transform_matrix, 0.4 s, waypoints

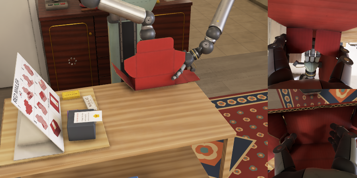R 481 -19 39, 1 1 -100, 0 100 1, 97, tips 0 -57 146, 23 57 147, 0 58 147, -23 56 147. L 475 94 49, -1 -88 -48, 100 -1 -1, 126, tips 0 82 140, 23 -76 145, 0 -75 144, -23 -75 146. Base. Camera 2059 -470 934, -84 20 -51, 24 97 -2
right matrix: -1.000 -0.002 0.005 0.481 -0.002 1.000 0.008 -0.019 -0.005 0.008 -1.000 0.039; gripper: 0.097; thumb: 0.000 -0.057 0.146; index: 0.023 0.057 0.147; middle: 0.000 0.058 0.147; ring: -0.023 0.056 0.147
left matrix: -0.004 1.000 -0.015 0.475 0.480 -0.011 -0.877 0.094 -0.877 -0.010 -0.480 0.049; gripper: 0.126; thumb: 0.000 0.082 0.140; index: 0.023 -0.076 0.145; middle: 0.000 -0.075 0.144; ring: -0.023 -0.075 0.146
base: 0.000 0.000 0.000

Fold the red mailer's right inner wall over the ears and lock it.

right matrix: -1.000 -0.013 0.012 0.477 -0.012 0.999 0.051 -0.041 -0.013 0.051 -0.999 0.120; gripper: 0.076; thumb: 0.000 -0.047 0.145; index: 0.023 0.047 0.147; middle: 0.000 0.048 0.147; ring: -0.023 0.048 0.147
left matrix: 0.000 1.000 -0.009 0.473 0.480 -0.008 -0.877 0.094 -0.877 -0.004 -0.480 0.047; thumb: 0.000 0.082 0.139; index: 0.023 -0.076 0.146; middle: 0.000 -0.076 0.144; ring: -0.023 -0.074 0.147
